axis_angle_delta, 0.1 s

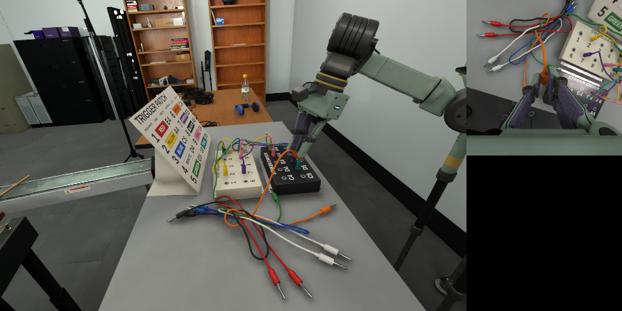R 698 243 194, 31 8 -95, 62 -77 13, 13. Base. Camera 736 733 447, 22 -84 -49, -97 -22 -6

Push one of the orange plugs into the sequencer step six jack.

position: 3.4 -1.4 1.2; rotation: 0.77 -0.63 0.13 10.0; gripper: 0.0
